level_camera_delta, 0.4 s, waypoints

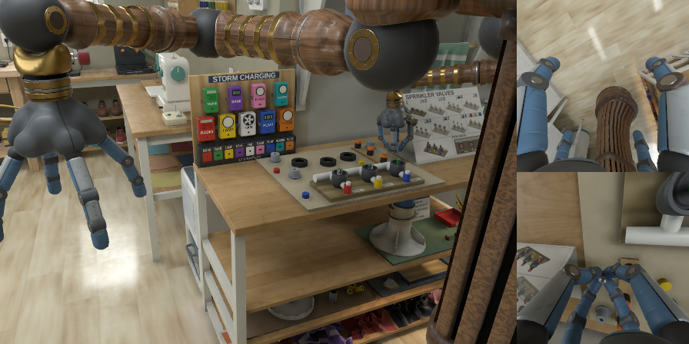R 559 560 1500, 20 98 9, -90 15 40, 12, tips 0 -16 179, 16 0 178, 0 16 179, -16 0 179. L -292 312 550, 0 100 0, -65 1 76, 195, tips 0 110 179, 110 0 179, 0 -110 179, -110 0 179. Camera 639, 0 41 91, 100 0 0

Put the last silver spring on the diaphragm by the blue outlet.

R469453386498500502488t500509495i490500494m500487493r512500494 L500500500
